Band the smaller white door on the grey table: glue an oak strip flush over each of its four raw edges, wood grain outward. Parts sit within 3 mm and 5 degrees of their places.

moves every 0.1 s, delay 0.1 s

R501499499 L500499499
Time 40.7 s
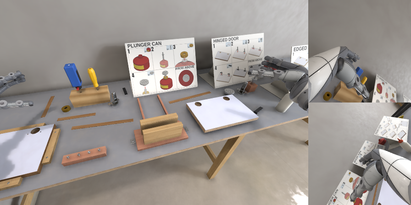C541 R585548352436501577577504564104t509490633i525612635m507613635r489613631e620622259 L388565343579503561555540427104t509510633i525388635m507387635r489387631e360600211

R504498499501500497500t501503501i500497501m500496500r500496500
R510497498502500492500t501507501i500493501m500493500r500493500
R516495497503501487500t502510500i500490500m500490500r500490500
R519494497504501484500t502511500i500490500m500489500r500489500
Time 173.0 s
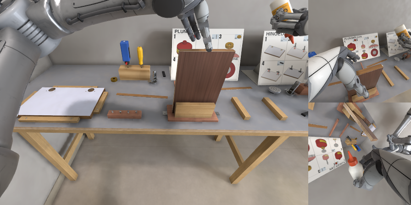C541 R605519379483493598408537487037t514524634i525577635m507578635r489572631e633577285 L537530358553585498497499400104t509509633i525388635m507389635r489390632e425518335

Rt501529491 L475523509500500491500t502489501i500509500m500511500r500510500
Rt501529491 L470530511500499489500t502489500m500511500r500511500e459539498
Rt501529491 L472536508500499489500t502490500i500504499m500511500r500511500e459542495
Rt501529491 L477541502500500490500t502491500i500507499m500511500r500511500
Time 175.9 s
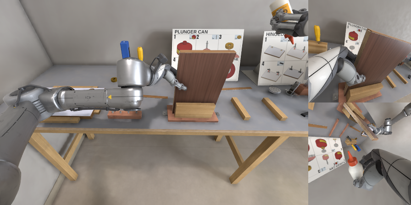C541 R606519379483493598408537487037t514524634i525577635m507578635r489572631e633577285 L527572362580560500497504400017t515469634i525435635m506437636r489438632e401571330

Rt502529491 L500491499500500503500t503471489i498515494m500507497r500505498
Rt502529491 L501479500500500507500t503472489
Rt502529491 L502466500501499512500t503472489r500506498
Rt502529491 L502456500501499516500t503472489r500505498
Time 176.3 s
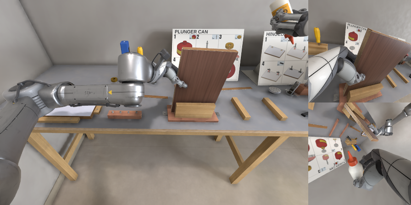C541 R605520379483493598408537487037t514524634i525577635m507578635r489572631e633577285 L527569362577564500497503400014t516466634i525436635m507437635r489438632e403565332

Rt502529491 L505459499500500517500t503472489i497516494e523436509
Rt502529491 L510470498500500517500t503472489
Rt502529491 L515482499501500517500t503472489
Rt502529491 L518490499501500518500t503472489
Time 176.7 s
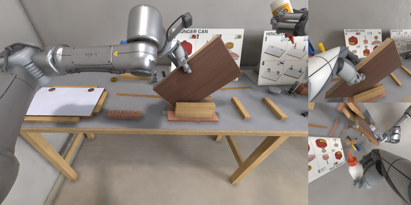C541 R605519379483493598408537487037t514524634i525577635m507578635r489572631e633577285 L530555362559581500497503400014t516466634i525436635m507437635r489438632e413539336

Rt502529491 L520496498500500518500t503472489
Rt502529491 L520497498500500517500t503472489
Rt502529491 L519499498501500517500t503472489
Rt502529491 L516501498501500516500t503472489m499506497
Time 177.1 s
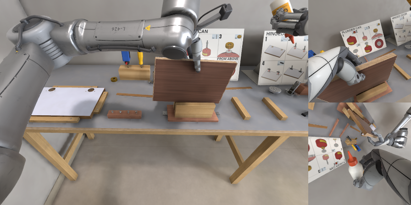C541 R605519379483493598408537487037t514524634i525577635m507578635r489572631e633577285 L538554362534594500496502400014t516466634i525437635m507437635r489438632e431526338

Rt502529491 L513501498501500514500t503472489
Rt502529491 L509501499501500511500t503472489
Rt502529491 L504499499501500507500t503472489
Rt502529491 L500498498t503472489e507495498
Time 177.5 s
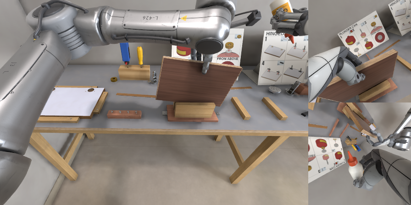C541 R605519379483493598408537487037t514524634i525577635m507578635r489572631e632577285 L543556362513599501495501400014t516466634i525437635m506437635r489438632e445519337

Rt502529491 L499497498t503472489
Rt502529491 L499497499500500500500t503472489
Rt502529491 Lt503472489
Rt502529491 Lt503472489
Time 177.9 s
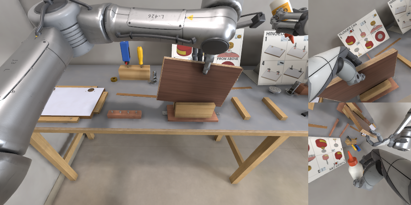C541 R605519379483493598408537487037t514524634i525577635m507578635r489572631e633577285 L544556362511599501495502400014t516466634i525437635m506437635r489438632e447518336

Rt502529491 L498503498500500497500t503472489
Rt502529491 L496511497501501493500t502472489
Rt502529491 L496519497502501491500t502472489
Rt502529491 L496526498501501492500t502472489
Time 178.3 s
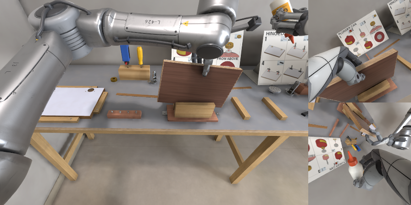C541 R605519379483493598408537486037t514524634i525577635m507578635r489572631e632577285 L543559362516599502495503400014t516466634i525437635m506437635r489438632e444521337

Rt502529491 L498526498500501495500t502472489
Rt502529491 L499519498500500498500t502472489
Rt502529491 L499509498t502472489
Rt502529491 Lt502472489
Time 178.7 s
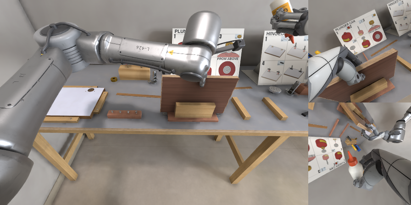C541 R605519379483493598408537486037t514524634i525577635m507578635r489572631e633577285 L544569362524597503494504400014t516466634i525437635m506437635r489438632e440531339

Rt502529491 L498499499t502472490
Rt502529491 Lt502472490
Rt502529491 Lt502474490m500505498
Rt502529491 L499501499t501487496i499507497m500503499r500502499
Rt502529491 Lt500500499i500499500m499500500r500499500
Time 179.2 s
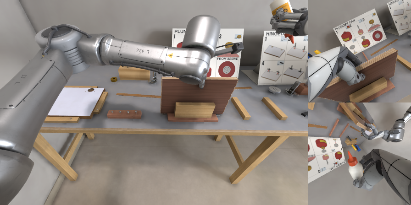C541 R605519379483493598408537487037t514524634i525577635m507578635r489572631e632577285 L543570362524597503494504400014t516466634i525437635m506437635r489438632e440532340

Rt502529491 Lt500501500m500499500
Rt502529491 Li500499500r500499500
R490500499t502529491 L498490499t500500501i500499500m500499500r500499500
R476502498500500502500t502529491 L496476499t500500499i500498500m500498500r500498500e499484497
